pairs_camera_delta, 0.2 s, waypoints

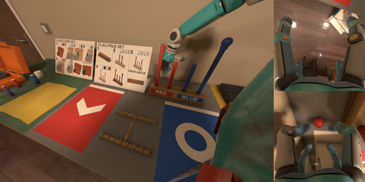R 182 -156 649, -17 66 73, -88 22 -41, 54, tips 0 -34 123, 34 0 123, 0 33 123, -34 0 123. L -444 -75 31, 0 78 63, 74 -42 52, 126, tips 0 73 123, 73 0 123, 0 -73 123, -73 0 123. Base. Head -42 39. Camera 1233, 0 -78 -63

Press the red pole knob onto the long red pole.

R: position x=-13 y=+25 z=+32 rotation rx=+0.2 ry=+0.1 rz=+0.6 grip=+1 thumb thumb_x=+0 thumb_y=+0 thumb_z=+0 index index_x=+0 index_y=+0 index_z=+0 middle middle_x=+0 middle_y=+0 middle_z=+0 ring ring_x=-1 ring_y=+0 ring_z=+0 | L: position x=+0 y=+0 z=+0 rotation rx=+0.0 ry=+0.1 rz=+0.0 | base forward=+0 left=+0 turn_left=+0.0 | head pan=+0.3 tilt=-0.1
